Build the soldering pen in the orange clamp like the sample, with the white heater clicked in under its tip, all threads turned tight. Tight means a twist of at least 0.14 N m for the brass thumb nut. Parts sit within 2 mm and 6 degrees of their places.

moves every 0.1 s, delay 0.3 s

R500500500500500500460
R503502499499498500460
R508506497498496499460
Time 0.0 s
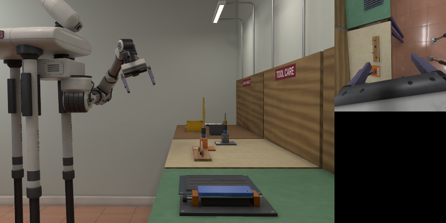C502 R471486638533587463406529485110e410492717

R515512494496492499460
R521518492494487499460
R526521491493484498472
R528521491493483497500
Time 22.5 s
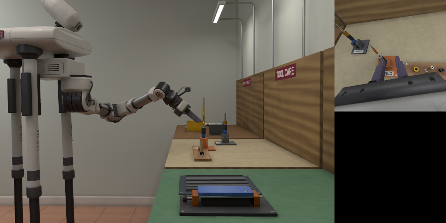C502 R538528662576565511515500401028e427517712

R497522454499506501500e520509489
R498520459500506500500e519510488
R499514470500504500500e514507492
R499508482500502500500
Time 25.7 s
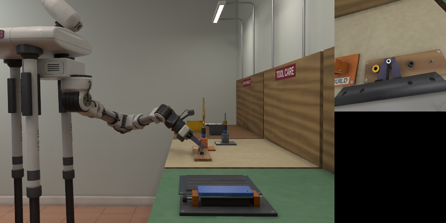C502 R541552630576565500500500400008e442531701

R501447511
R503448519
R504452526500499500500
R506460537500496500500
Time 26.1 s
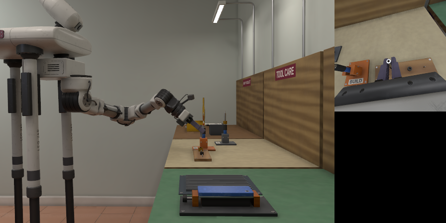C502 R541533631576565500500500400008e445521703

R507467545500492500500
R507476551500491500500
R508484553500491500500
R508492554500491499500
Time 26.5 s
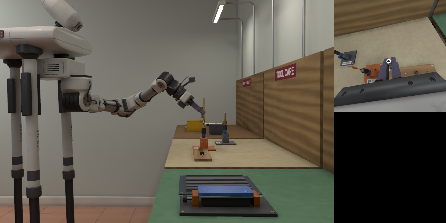C502 R543514644576565502503499400008e443510706

R507497550500492499500
R505500537500495500500
R503500523500497500500
R502500511
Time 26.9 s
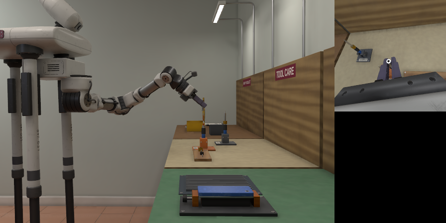C502 R546508666575565512516499401008e437507709

R501500505501499500500
hold
hold
R500501500
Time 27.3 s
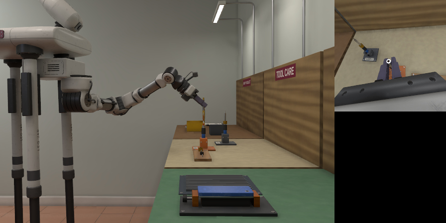C502 R548508674575565514520499402008e434508711

hold
hold
hold
R500506500
R500513500
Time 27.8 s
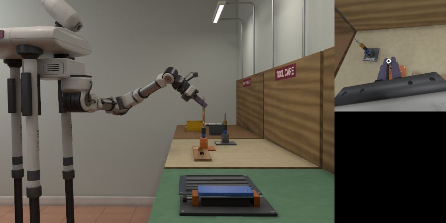C502 R548509675575565515520500402008e434507711

R500516500
R499514500
R499511500
R500508500
hold
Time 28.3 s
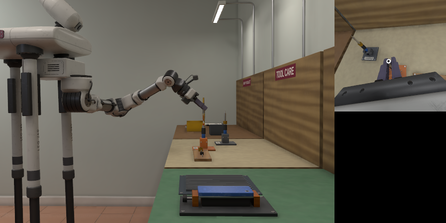C502 R548513675575565515520500402008e433510711

hold
hold
hold
R500506500
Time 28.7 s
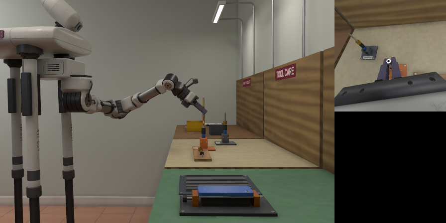C502 R548516675575565515520500402008e433512711

R500512500
R500518500
R500520499
R500517500
R500513500
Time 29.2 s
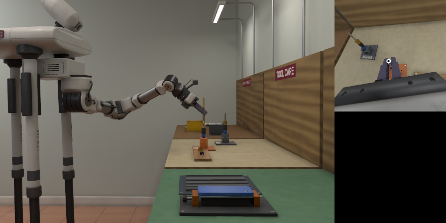C502 R548518675575565515520500402008e432514711

R500509500
R500507500
hold
hold
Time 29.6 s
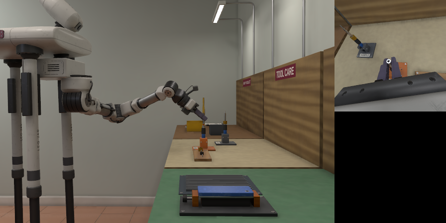C502 R548526675575565515520500402008e431518710

R500501500500500500520
hold
hold
hold
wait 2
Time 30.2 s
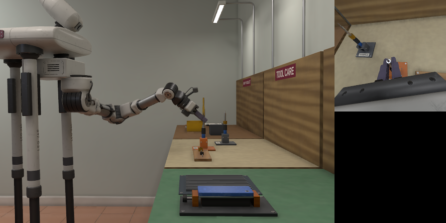C502 R548527675575565515520499402008e430519710

hold
hold
R491499498
R483497496500500500515
R480498492499500502500
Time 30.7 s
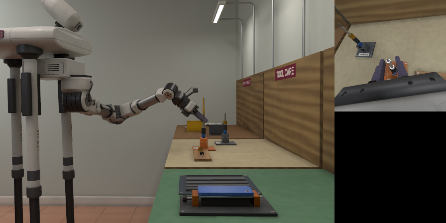C502 R548527675575565515520500402028e430519710

R482500489499501504500
R488505484499501508500
R494508481498502512500e516484498
R498511476497503516500
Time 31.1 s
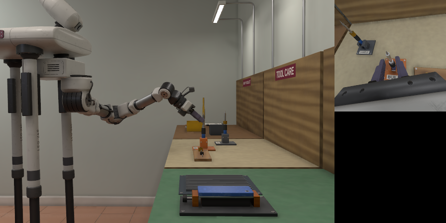C502 R542527673574565515520499402028e427519711

R499513473497503518500
R499514471497503519500
R499514470497503519500
R499514471497503520500
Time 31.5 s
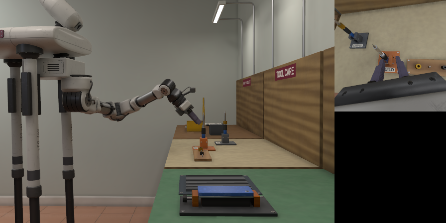C502 R539530665563577511518500402038e433514710

R498514472497503520500
R499514474497503519500
R499516477497504519500
R500521481498504518500e525490482
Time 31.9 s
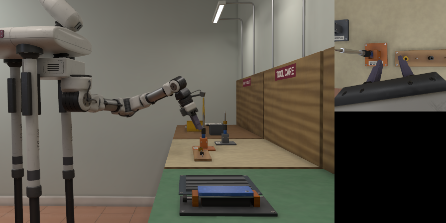C502 R538536653540592506513501401043e447509704

R501524484498503516500e522490483
R501520491498501512500
R501515497498501508500
R501509500
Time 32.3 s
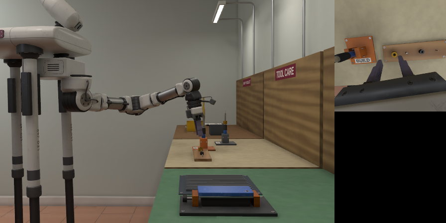C502 R537543643513599502508500400043e459506696

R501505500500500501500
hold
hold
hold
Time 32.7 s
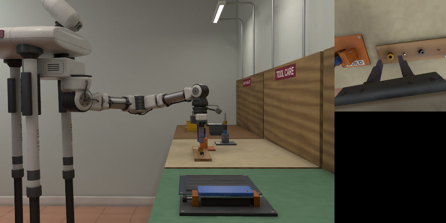C502 R538549641500600499506499400043e464506692

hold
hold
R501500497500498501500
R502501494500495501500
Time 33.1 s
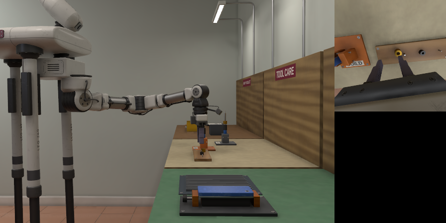C502 R538550641500600500507500400043e464506692

R504501490500491500500
R505502488500488500500
R505503488500488500500
R503505490500490500500
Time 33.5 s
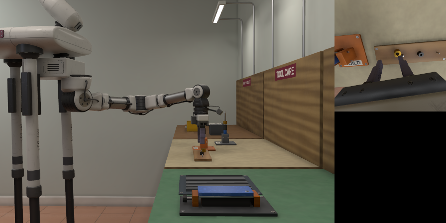C502 R539550639499600500511500401043e465506691

R502510493500494500500
R502515495500497500500
R501518497
R500516499
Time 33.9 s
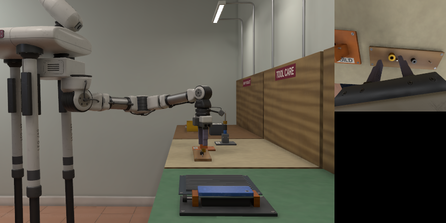C502 R540551635499600500527500404043e467506688

R500510500
hold
hold
R500499501500500500460
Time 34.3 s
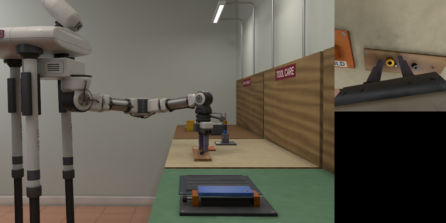C502 R541558634499600500528500404043e468509687

R500499501500500500460
R500500500500500500460
hold
R500500500500500500464
R500500500
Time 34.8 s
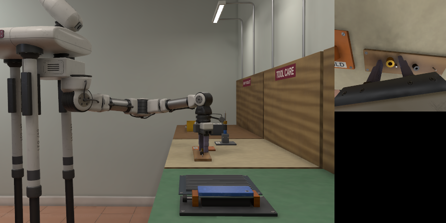C502 R541558634499600500528500404043e468510687

hold
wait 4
R500492500500499500500
R500482500500497500500
R500468500500495500500
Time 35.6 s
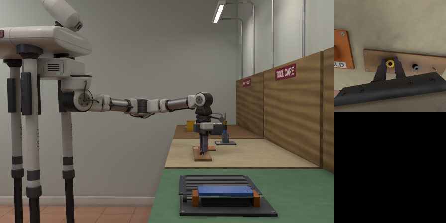C502 R541558634499600500528500404021e468510687

R500458501500493500500e501473501
R500450504500491500500
R501447508500490500500e496450502
R501449514500490500500e492449503
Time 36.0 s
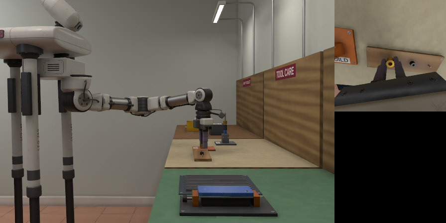C502 R541551634500600499532500405021e468506687

R502451522500489500500e489451502
R503458531500488500500e488464503
R504465540500488500500
R504475547500489500500
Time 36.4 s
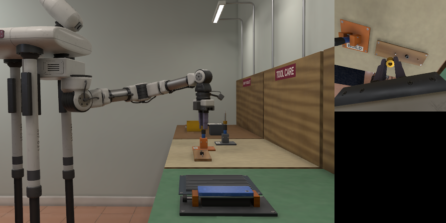C502 R541530637500600500545500411021e467488688

R504483551500490501500
R505491550500491500500
R504497546500493500500
R503500534500495500500
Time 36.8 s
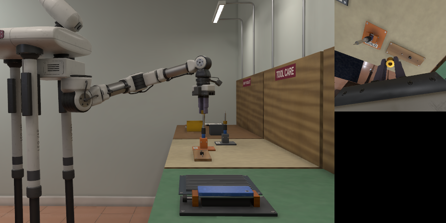C502 R543515653500600499559499419021e462477690

R502501521501497500500
R501501511
R500500506500499500500
hold
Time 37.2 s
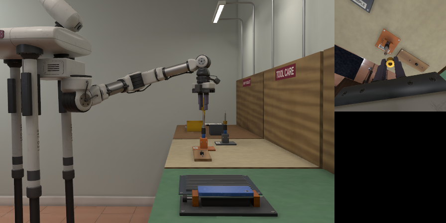C502 R545513671500600498567499426021e459476692

R500500500500500500500
hold
hold
R501507500
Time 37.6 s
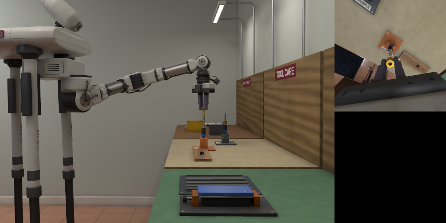C502 R545513674500600499569499427021e459476693

R501515500
R500519500
R500518500
R500513499
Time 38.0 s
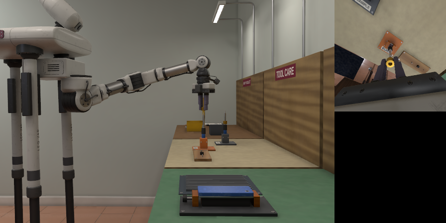C502 R545514674500600499568499427021e459476693

R500509499
hold
hold
R500500501
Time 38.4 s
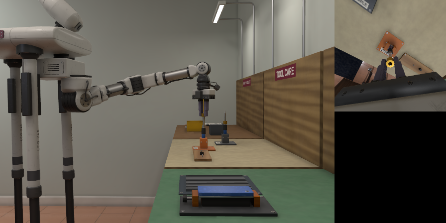C502 R545521674500600499568499427021e458480694

R500499501
R500498500
R500498500
R500500500
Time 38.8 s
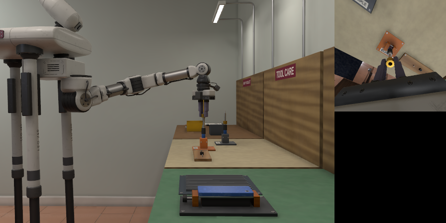C502 R545521674500600499568499427021e458480694

R500502500
R500503500
hold
R500501500
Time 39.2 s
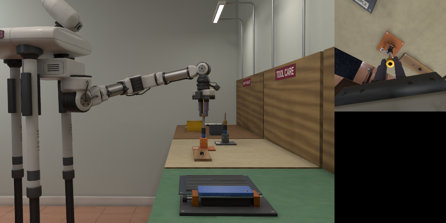C502 R545521674500600499568499427021e458480694

hold
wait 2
R500505500
R500511500
R500517500
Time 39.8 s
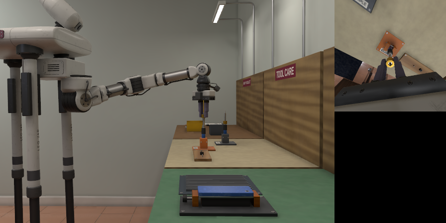C502 R545522674500600499568499427021e458480694

R500519500
R499516500
R499511500
R500507500
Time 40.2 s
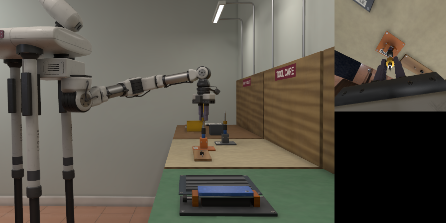C502 R545527674500600499568500427021e458482695

R500506500
hold
hold
hold
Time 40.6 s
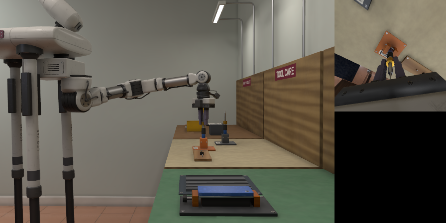C502 R545531674500600499569499427021e458485696

R500501500
R500503500500503500500
R500503500500523500500
R500501500500544500500
R500501500500555500500
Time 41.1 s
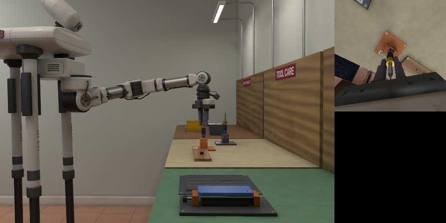C502 R545532674500600499568500427021e458485696

R500501500500558499500
R500501500500558499500
R500501500500558500500
R500501500500558500500
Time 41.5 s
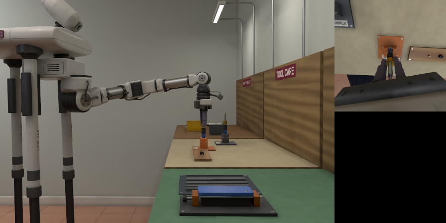C502 R545533674500600499513500401021e458486696

R500501500500558500500e502506500
R500501500500557500500
R500501501500557500500
R500501501500558500500
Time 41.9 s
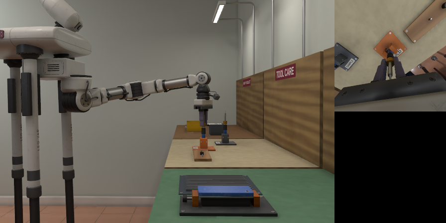C502 R545533674500600500435500424021e458487696

R500501501500558500500
R500501500500558500500
R500501500500557500500
R500501501499557500500
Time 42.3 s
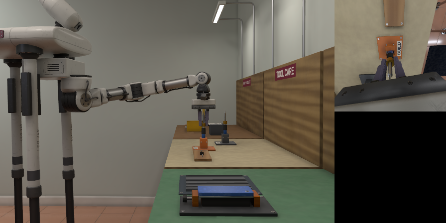C502 R545533674500600500400500497021e458489696

R501501501499558500500
R501501501500558500500
R501501500500555499500
R501501500500542499500
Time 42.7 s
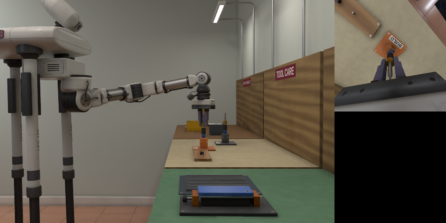C502 R545533674500600499430501572021e458489696

R501501500500526499510
R501501500500506500500
R501501500500487500500e500504500
R501501500500467500500
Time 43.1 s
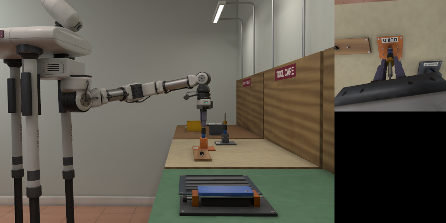C502 R545533674500600499491501600021e458490696

R501501500500452500500
R500500500500445500500
R500499500500444500500
R500500500500445500500
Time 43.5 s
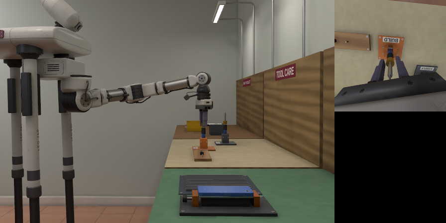C502 R545533674499600499465501594031e458491696

R500500500501445500500
R500500500501444500500
R500500500500444500500
R500500500500444500500
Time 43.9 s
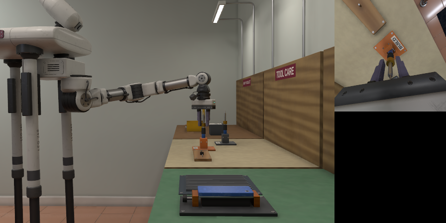C502 R545533674500600499409500540031e458490696

R500500501500444500500
R500500500500445500500
R500500500500445500500e500500500
R500500500500444500500
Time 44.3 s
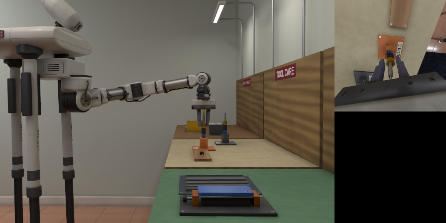C502 R545533674500600500408500462031e458488696

R500500500500444500500
R500500500500444500500
R500500500500445500500
R500500500500445500500
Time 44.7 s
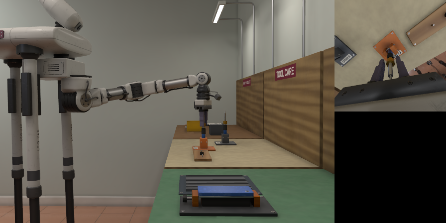C502 R545533674500600500464500407031e458488696

R500500500500444500500
R500500500500444500500
R500500500500445501500
R500500500500445501500e499501500
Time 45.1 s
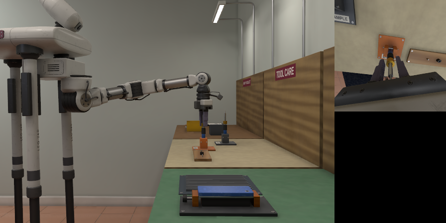C502 R545533674500600499542499409031e458486696

R500500499500447500480
R500500500500459500500
R500499500500473500500
R500500500500487500500
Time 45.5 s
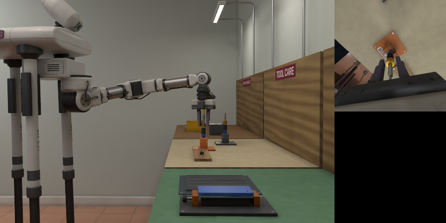C502 R545533674500600499594500466031e458485696

hold
hold
R500500500500500500500
hold
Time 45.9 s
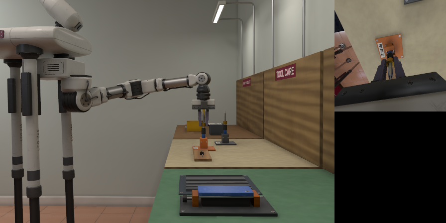C502 R545533674500600499600500500020e457485696

hold
R500500500500523500500
R500500500500546500500
R500500500500557500500
R500500500500557500500
R500500500500557499500
R500500500500557499500
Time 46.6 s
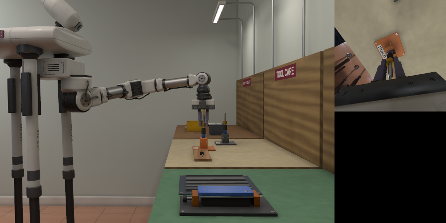C502 R545533674500600499595500469020e458485696

R500500500500558500500
R500500500500558500500
R500500500499557500500
R500500500499557500500
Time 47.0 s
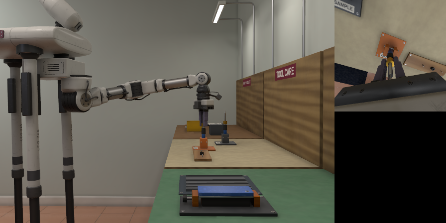C502 R545533674500600500542500409020e458486696

R500500500500557500500
R500500500500558500500
R500499501500558500500
R500499501499557500500e501506500
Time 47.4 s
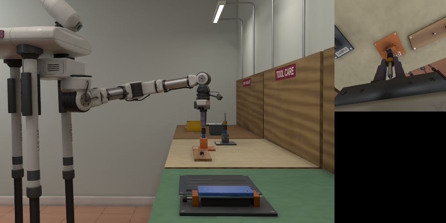C502 R545533674500600499461499408020e458487696

R500499501499557500500
R500499501500557500500
R500499501500558499500
R501499501500558499500
